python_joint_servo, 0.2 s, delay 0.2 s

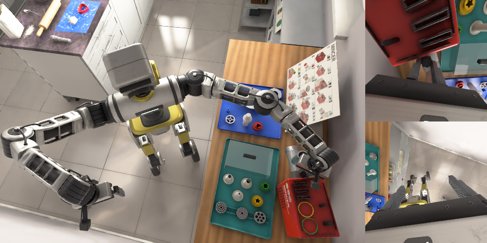R joints 148 42 -125 95 -49 96 -138, 404 -230 1260, 0 0 -100, 0 -100 0, 110. L joints 93 53 -99 37 -83 87 -65, 521 544 1019, 2 -1 -100, -76 -65 -1, 26. Torso joints 476. Base. Camera 601 63 2076, -42 5 -90, 31 95 -9
right.servo_j([2.592, 0.729, -2.184, 1.650, -0.861, 1.684, -2.414])
right.gripper.move(0.110)
left.servo_j([1.625, 0.923, -1.722, 0.654, -1.453, 1.514, -1.138])
left.gripper.move(0.026)
torso.move(0.476)
base.move(0.000, 0.000, 0.000)

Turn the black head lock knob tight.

right.servo_j([2.594, 0.726, -2.182, 1.643, -0.858, 1.689, -2.416])
left.servo_j([1.671, 0.939, -1.815, 0.713, -1.410, 1.488, -0.396])
left.gripper.move(0.041)
torso.move(0.474)
